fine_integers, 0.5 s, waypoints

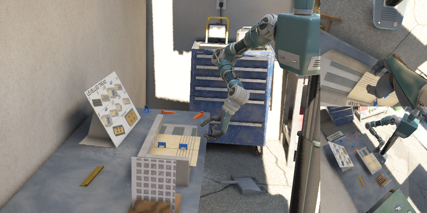R 334 -217 119, 79 -47 -40, -26 34 -90, 34, tips 15 22 124, 23 71 125, 6 71 125, -10 40 66, -22 39 60. Base. Camera 1113 1320 809, -32 -89 -32, -94 34 1
33401,-21679,11906,-9411,20059,-11945,3415,1549,2183,12430,2331,7097,12510,593,7097,12499,-972,3968,6555,-2151,3916,5976,0,0,0

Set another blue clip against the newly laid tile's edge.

33391,-28954,13187,-3774,25198,-11258,3458,1582,2165,12433,2329,7103,12508,591,7103,12496,-973,3971,6566,-2116,3928,5908,0,3,2
